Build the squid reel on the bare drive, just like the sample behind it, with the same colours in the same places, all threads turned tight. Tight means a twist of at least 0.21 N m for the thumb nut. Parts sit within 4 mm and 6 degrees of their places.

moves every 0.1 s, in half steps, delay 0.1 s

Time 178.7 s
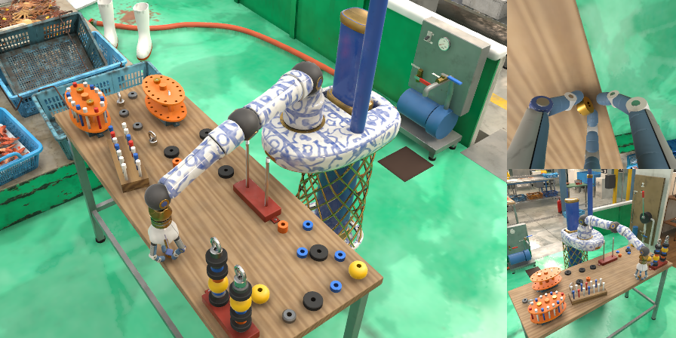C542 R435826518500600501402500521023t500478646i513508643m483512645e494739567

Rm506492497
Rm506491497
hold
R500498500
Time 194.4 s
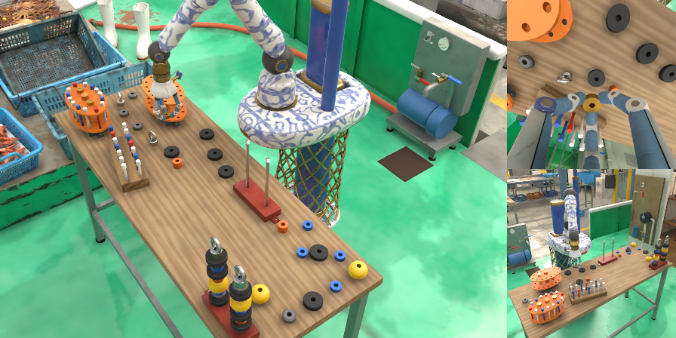C542 R424788651500600500550500414022t500482646i517510646m483510646e481669657

R489482606502462501500i487493494m514493493
R490484605502462501500
R491484603502462501500
R491486603500462500500
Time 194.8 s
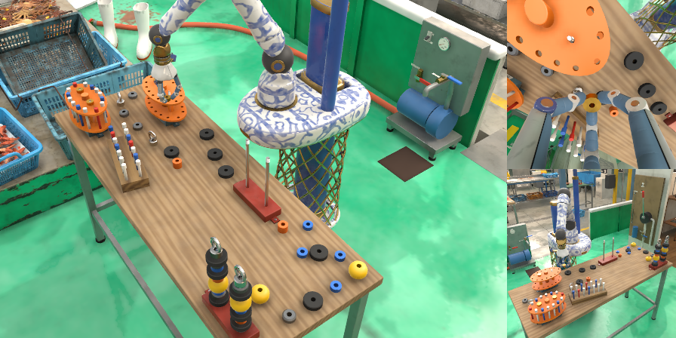C542 R422784673500600500572500431022t500482646i517510646m483510646e482668668

R491490596500464500500
R494504569502474501500
R496516540502484501500
R499514517
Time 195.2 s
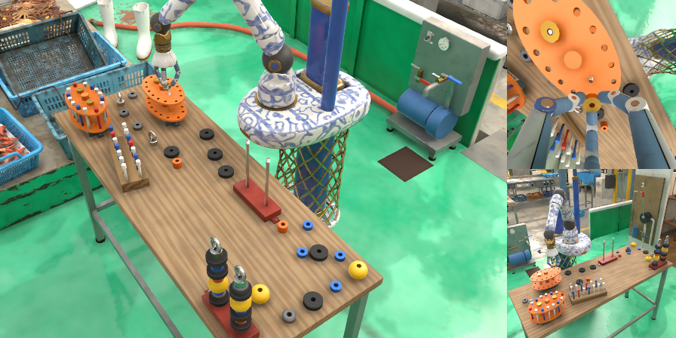C542 R421784690500600500585500448022t500482646i517510646m483510646e481669676

hold
hold
hold
hold
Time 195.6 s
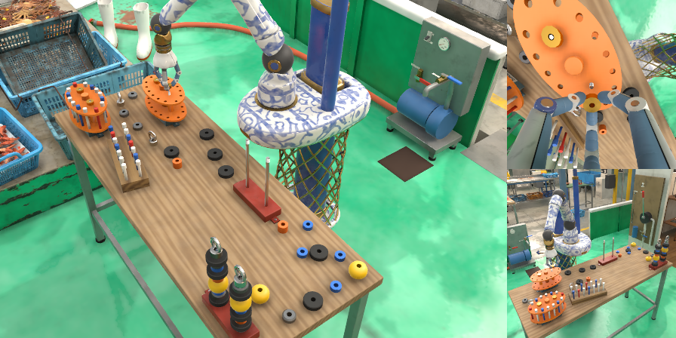C542 R421785692500600500586500449022t500482646i517510646m483510646e480670678

R500500500
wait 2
R499508506501500498500
R499516513
R498520514
